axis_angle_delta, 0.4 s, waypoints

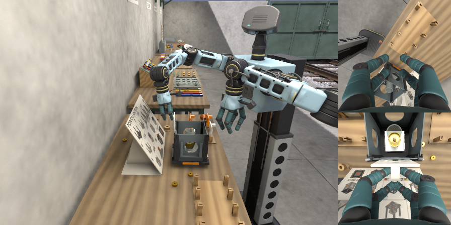R 503 4 230, -18 4 -98, 24 97 -1, 12, tips 19 -13 130, 19 16 130, -19 5 130, -19 -5 130. L 325 293 296, 0 0 -100, 93 37 0, 22, tips 19 19 131, 19 -19 131, -19 -19 131, -19 19 131. Base. Camera 715 980 676, -20 -90 -39, -98 22 0

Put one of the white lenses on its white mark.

right position: -0.1 0.0 -1.1; rotation: 0.26 0.97 0.00 3.3; gripper: 0.0; thumb: 0.0 1.4 -0.5; index: 0.0 -2.3 -1.2; middle: 0.0 -2.1 -1.3; ring: 0.0 2.1 -1.3
left position: 0.0 0.0 0.0; gripper: 2.2; thumb: 0.0 0.0 0.0; index: 0.0 0.0 0.0; middle: 0.0 0.0 0.0; ring: 0.0 0.1 0.0
base: 0.0 0.0 0.0
